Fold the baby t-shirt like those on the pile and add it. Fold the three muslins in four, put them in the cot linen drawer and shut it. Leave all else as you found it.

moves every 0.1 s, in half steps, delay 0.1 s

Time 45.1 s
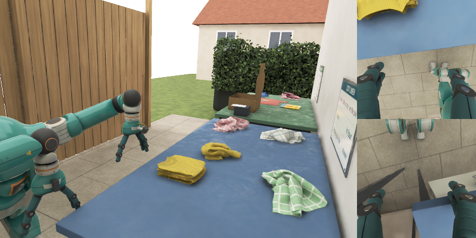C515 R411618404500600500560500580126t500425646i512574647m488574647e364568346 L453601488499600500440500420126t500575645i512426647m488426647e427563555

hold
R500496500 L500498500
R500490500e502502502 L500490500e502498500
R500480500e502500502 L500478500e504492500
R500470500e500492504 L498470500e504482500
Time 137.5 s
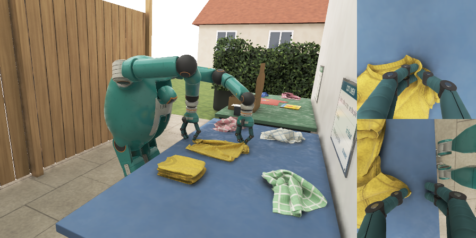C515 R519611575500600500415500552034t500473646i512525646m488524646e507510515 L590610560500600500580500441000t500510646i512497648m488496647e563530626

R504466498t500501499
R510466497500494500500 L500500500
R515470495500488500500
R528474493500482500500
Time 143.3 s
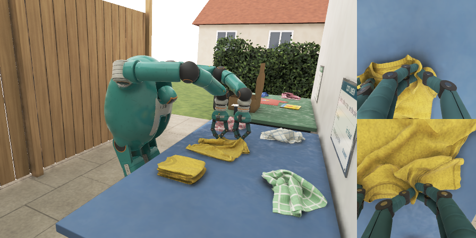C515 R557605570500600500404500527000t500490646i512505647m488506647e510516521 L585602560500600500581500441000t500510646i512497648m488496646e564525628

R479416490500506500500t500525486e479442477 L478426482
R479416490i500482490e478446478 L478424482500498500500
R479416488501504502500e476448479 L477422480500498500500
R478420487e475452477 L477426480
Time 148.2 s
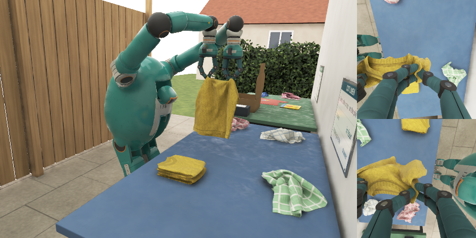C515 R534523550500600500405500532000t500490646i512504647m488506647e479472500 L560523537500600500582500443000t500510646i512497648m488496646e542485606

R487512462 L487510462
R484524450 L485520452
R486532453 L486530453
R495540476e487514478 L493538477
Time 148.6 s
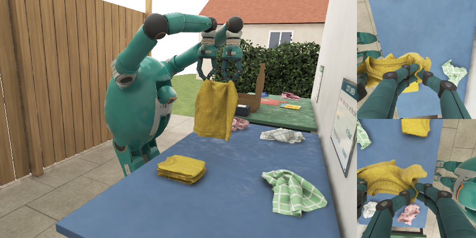C515 R532526543500600500405500532000t500490646i512504647m488506647e475475495 L558526530500600500582501443000t500510646i512497648m488496646e537488598

R504544503e504510496 L504544503
R517552534e529512513 L519552533
R526560556e547514528 L528560555
R529564564e555520533 L530566565
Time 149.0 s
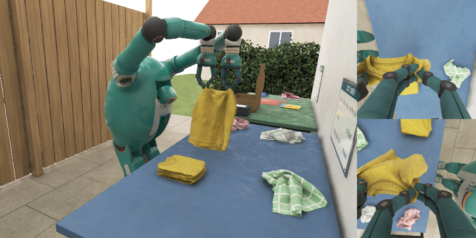C515 R532536543500600500405500532000t500490646i512504647m488506647e476478493 L558535530500600500582500443000t500510646i512497648m488496646e541491600

R529560562e552518537 L527562563
R524562557e547520537 L523562555
R521562552e546526535 L521564552
R521560552e543524537 L521558552
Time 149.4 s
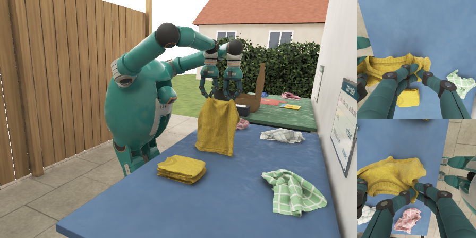C515 R538550556499600500405499532000t500490646i512504647m488506647e488482502 L564550543500600500582500443000t500510646i512497648m488496646e555497616

R521566552e544528538 L522566554
R523562551 L523562551
R522562549 L522562549
R522564549 L522564549
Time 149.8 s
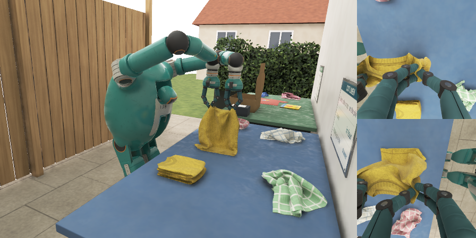C515 R543565569499600500405499532000t500490646i512504647m488506647e500490513 L570565556500600500583500443000t500510646i512497648m488496646e563504631

R521564550 L521566550
R521566550e531536549 L521566550
R522568549e530538552 L522568549501502502500
R521570550e529544553 L522570549
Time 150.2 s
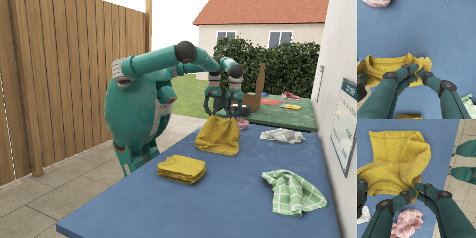C515 R547578579499600500405499532000t500490646i512504647m488506647e506497521 L574577566500600500583500444000t500510646i512497648m488496646e565509639

R520574548e526552552 L521574550
R521568547e521548552 L521566547
R521566546 L521566546
R519560542 L517562543
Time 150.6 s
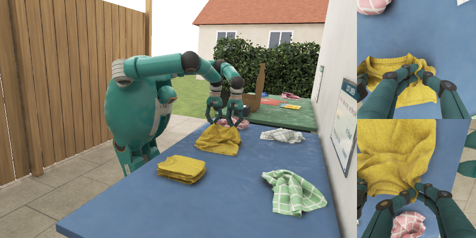C515 R552595591499600500405499532000t500490646i512504647m488506647e513511536 L579595578500600500582501443000t500510646i512497648m488496646e567519649

R519550538 L518550540
R515546535 L516544537
R513540531 L514540533
R510528524 L512530523
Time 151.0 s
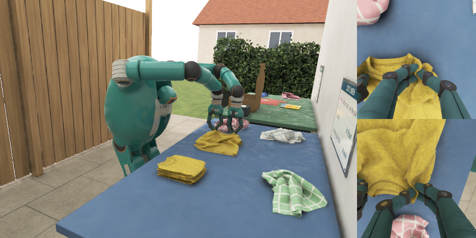C515 R556605598499600500405499532000t500490646i512504647m488506647e514519543 L582605585500600500582500443000t500510646i512497648m488496646e567522654

R508518516 L508520516e499502507
R504510509
L501500502
hold
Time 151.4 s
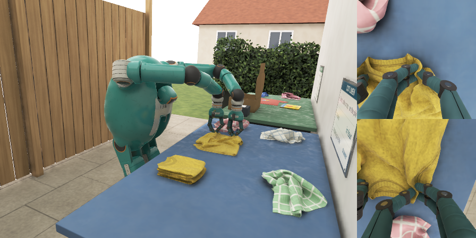C515 R558610602500600500405500532000t500490646i512504647m488506647e514523548 L584609589500600500582500443000t500510646i512497648m488496646e567524656

hold
Rt500524486m500480489
Rt500515491i500491494m500489493
Rt500498497i500507498m500506498
Rt500486500i500518500m500517500
Rt500483501i500520501m500519501
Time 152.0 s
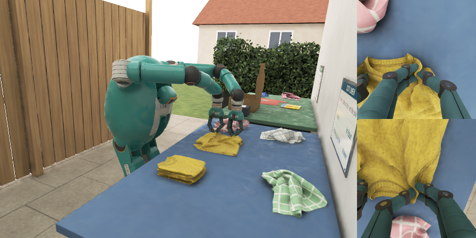C515 R558610603500600500405500532001t500489644i512507645m488508645e514523548 L584609589500600500582500443000t500510646i512497648m488496646e567524656

Rt500485502m500516501
Rt500494500i500507500m500507500
Rt500499500i500502500
hold
